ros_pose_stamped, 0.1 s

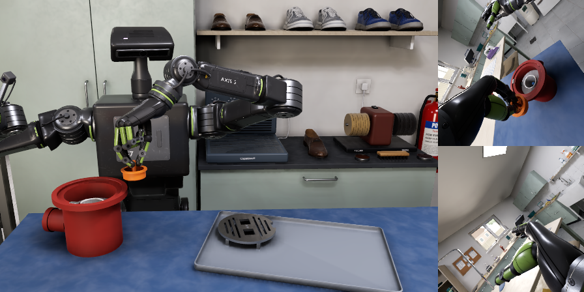R 474 -358 319, 97 21 13, 17 -95 28, 96, tips 15 -12 123, 21 106 124, 4 106 125, -13 107 122, -28 104 102. L 449 10 196, 27 -1 -96, -29 95 -9, 1, tips 15 -38 124, 23 -55 125, 6 -54 126, -10 -41 61, -22 -40 55. Camera 1288 106 488, -95 10 -30, 11 99 0
right_pose: {position: {x: 0.4736, y: -0.3577, z: 0.3191}, orientation: {x: 0.640, y: 0.162, z: 0.751, w: 0.026}}
right_gripper: {position: 0.0960}
right_thumb: {thumb_x: 0.0149, thumb_y: -0.0120, thumb_z: 0.1231}
right_index: {index_x: 0.0211, index_y: 0.1056, index_z: 0.1242}
right_middle: {middle_x: 0.0039, middle_y: 0.1063, middle_z: 0.1253}
right_ring: {ring_x: -0.0126, ring_y: 0.1067, ring_z: 0.1216}
right_little: {little_x: -0.0282, little_y: 0.1044, little_z: 0.1022}
left_pose: {position: {x: 0.4490, y: 0.0104, z: 0.1960}, orientation: {x: -0.152, y: 0.979, z: -0.026, w: 0.131}}
left_gripper: {position: 0.0012}
left_thumb: {thumb_x: 0.0154, thumb_y: -0.0380, thumb_z: 0.1245}
left_index: {index_x: 0.0232, index_y: -0.0545, index_z: 0.1254}
left_middle: {middle_x: 0.0064, middle_y: -0.0540, middle_z: 0.1257}
left_ring: {ring_x: -0.0097, ring_y: -0.0408, ring_z: 0.0612}
left_little: {little_x: -0.0217, little_y: -0.0401, little_z: 0.0553}

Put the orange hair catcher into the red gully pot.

right_pose: {position: {x: 0.4739, y: -0.3580, z: 0.3190}, orientation: {x: 0.639, y: 0.163, z: 0.751, w: 0.026}}
left_pose: {position: {x: 0.4486, y: -0.0386, z: 0.1978}, orientation: {x: -0.109, y: 0.984, z: -0.037, w: 0.132}}
left_gripper: {position: 0.0006}
left_thumb: {thumb_x: 0.0151, thumb_y: -0.0428, thumb_z: 0.1235}
left_index: {index_x: 0.0228, index_y: -0.0527, index_z: 0.1248}
left_middle: {middle_x: 0.0062, middle_y: -0.0513, middle_z: 0.1245}
left_ring: {ring_x: -0.0098, ring_y: -0.0410, ring_z: 0.0612}
left_little: {little_x: -0.0214, little_y: -0.0401, little_z: 0.0553}
